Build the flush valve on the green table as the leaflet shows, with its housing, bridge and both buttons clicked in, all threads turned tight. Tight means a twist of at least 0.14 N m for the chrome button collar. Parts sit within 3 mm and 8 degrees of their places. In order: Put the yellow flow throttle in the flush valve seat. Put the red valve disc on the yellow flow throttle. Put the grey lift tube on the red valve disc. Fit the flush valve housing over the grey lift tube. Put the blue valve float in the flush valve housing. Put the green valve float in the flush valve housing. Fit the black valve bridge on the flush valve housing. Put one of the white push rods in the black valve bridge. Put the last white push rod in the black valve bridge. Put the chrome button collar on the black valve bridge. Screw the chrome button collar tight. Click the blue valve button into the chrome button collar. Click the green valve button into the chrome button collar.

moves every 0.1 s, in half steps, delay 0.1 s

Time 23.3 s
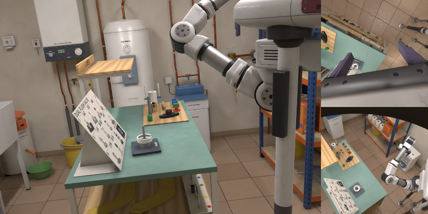C517 R590530563501599515568511428110e519522523

B523458520
B522460519
B521462518
B519464517
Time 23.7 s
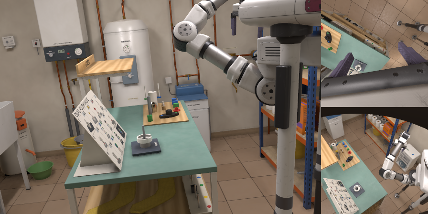C517 R590530580500599515572511432110e522522535

B518467516
B516470514
B515472513
B513475512
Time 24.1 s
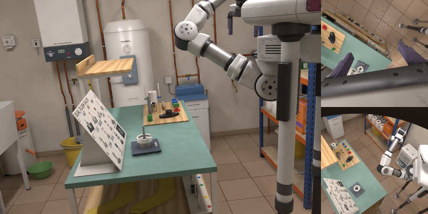C517 R590530592499599515575511435110e523522545

B512478511
B510482509
B508485507
B506489505
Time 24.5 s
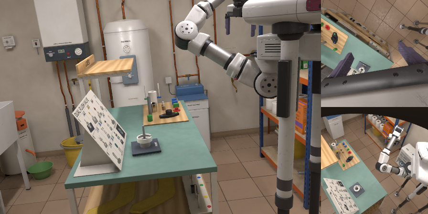C517 R589530600499599515577511437110e524522552

B504492503
B502496502
B501498501
B502497502
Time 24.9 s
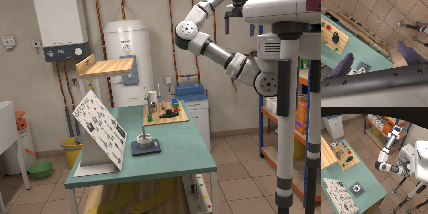C517 R589530603499599515578511438110e524522555

B505493503
B507488505
B510484507
B512481510
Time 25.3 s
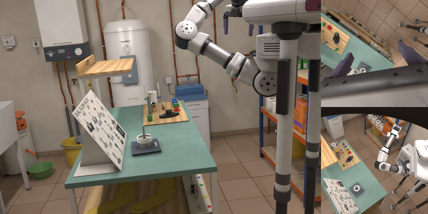C517 R588530606498599515578511439110e524522557

B515477511
B516474513
B519471514
B521468516
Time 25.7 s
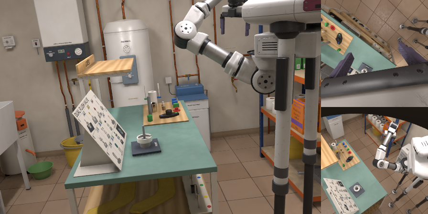C517 R586530616498599515580511441110e524522564

B523465517
B524462518
B525460519
B526458520
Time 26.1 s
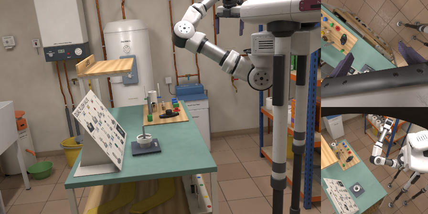C517 R582530630497599515583511445110e523522575

B528457521
B529456522
B529455522
B530454522
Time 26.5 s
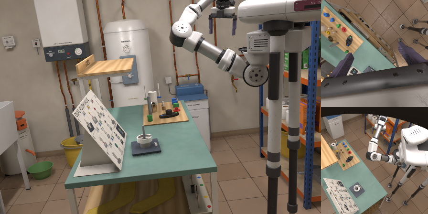C517 R576530648496599515586511451110e521522588

B530454522
B530454523
B529454523
B529455522
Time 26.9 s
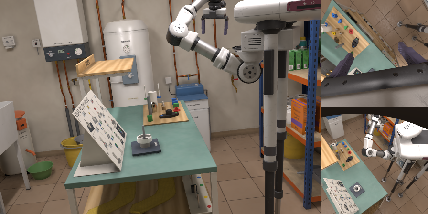C517 R569530666495599515589511456110e518522603

B529456521
B528458521
B526459520
B525461519
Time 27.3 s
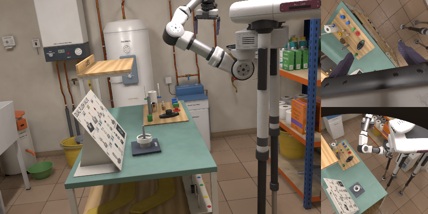C517 R562530682494599514592511462110e514522616

B523464517
B522467516
B520469515
B518472514
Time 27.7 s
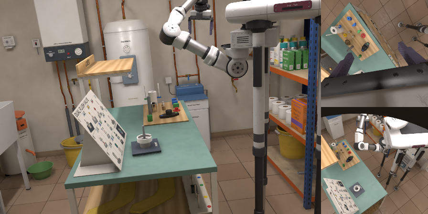C517 R555530696494599514594511466110e510522628

B515475512
B513479510
B511482509
B509486507
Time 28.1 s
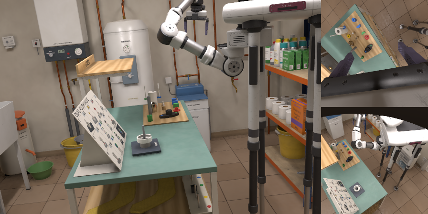C517 R550530704493599514595511470110e507522635

B506490505
B504494503
hold
hold
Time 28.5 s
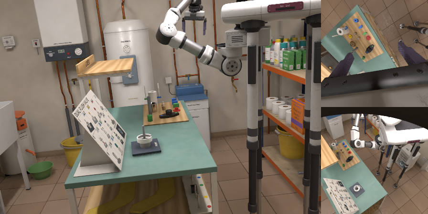C517 R548530707493599514595511471110e506522639

hold
hold
hold
R499490502e507490495
R497480501500500500460e512480490
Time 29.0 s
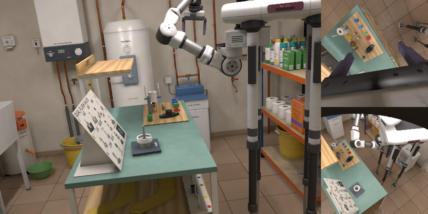C517 R548530707493599514595511471110e506522639

R485472504500498500460e513478487
R471474508503498499460e510484485
R454496515506492496500e498504481
R443522521508484493460
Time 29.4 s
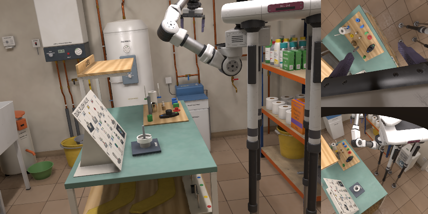C517 R545525708493599514595511472106e508519636

R436552526512480490461
R433572527513478491500
R437584525512478495500
R439588524509478495500
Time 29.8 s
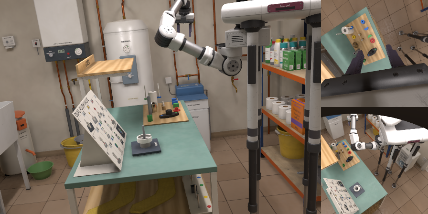C517 R532534714497598521599506485052e503527631

R442590523508480497500
R440592522508482497500
R442592518505484498500
R444592519505484498500e483562485
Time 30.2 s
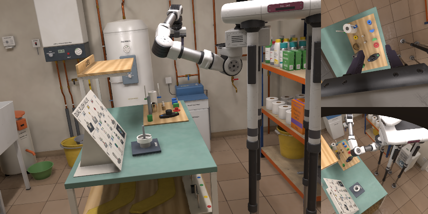C517 R519553718496597526600504500052e499538626

R444592519505482498500
R442594518505482498500
R443592516504484500500
R446592516504484500500
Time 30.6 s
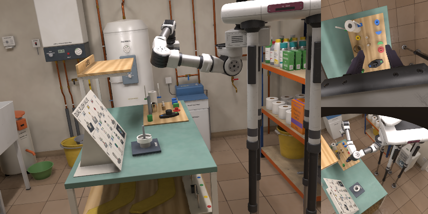C517 R507573722494596528599502513052e496550623

R446594516504484500500
R445596517504484500500
R445594517504484500500
R446594516503484499500
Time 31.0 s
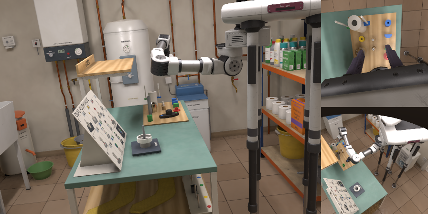C517 R496592726491595530597501524052e494561621

R446596514502484501500
R448596515502484501500
R451596514504484502500e500556509
R454594511504484502500
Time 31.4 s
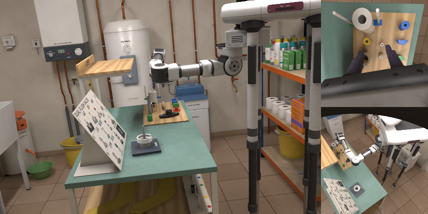C517 R484612729488595530594501535052e494570622

R465584507502488501500
R475568506502492501500
R487548505
R495530502500498500500
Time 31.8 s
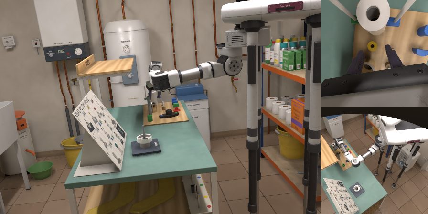C517 R476630731485594531590500544052e494580623

R500514500500498500500
R500504500
hold
hold
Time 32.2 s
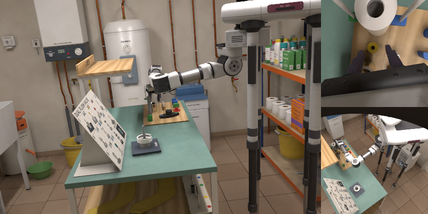C517 R476634731484594531589500545052e494582623

R497504501
R496510503
R494522504
R490530506
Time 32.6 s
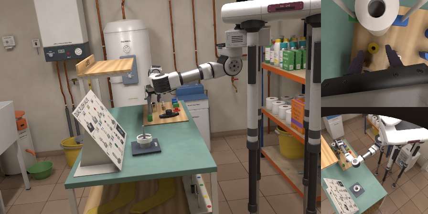C517 R475636732484594531589500545052e494583623

R490536506
R493534505
R496526504
R496516503
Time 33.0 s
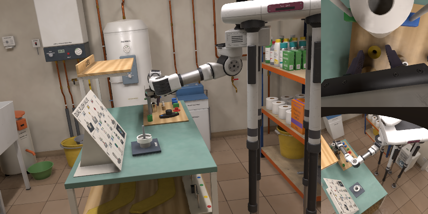C517 R473642733484594530589500545052e495586625

R499508502
hold
hold
R500500500500500500474
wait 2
